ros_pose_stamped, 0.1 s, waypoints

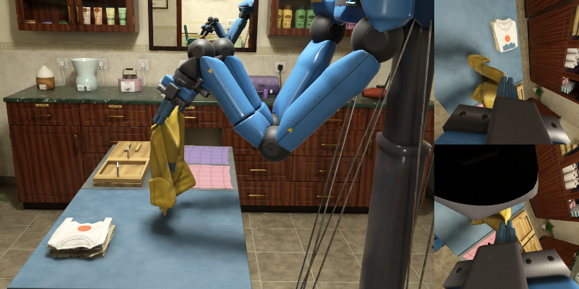R 555 -132 344, 59 6 -81, 79 -28 55, 3. L 606 32 343, 53 -1 -85, 79 -37 50, 2. Base. Camera 473 1234 644, -3 -95 -30, -100 2 2
right_pose: {position: {x: 0.5550, y: -0.1316, z: 0.3442}, orientation: {x: 0.753, y: 0.579, z: 0.266, w: 0.163}}
right_gripper: {position: 0.0030}
left_pose: {position: {x: 0.6061, y: 0.0319, z: 0.3425}, orientation: {x: 0.795, y: 0.540, z: 0.225, w: 0.159}}
left_gripper: {position: 0.0023}
base: {forward: 0.0000, left: 0.0000, turn_left: 0.000}

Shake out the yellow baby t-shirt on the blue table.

right_pose: {position: {x: 0.5845, y: -0.1225, z: 0.3698}, orientation: {x: 0.713, y: 0.622, z: 0.255, w: 0.201}}
right_gripper: {position: 0.0000}
left_pose: {position: {x: 0.6119, y: 0.0465, z: 0.3675}, orientation: {x: 0.735, y: 0.603, z: 0.239, w: 0.199}}
left_gripper: {position: 0.0000}
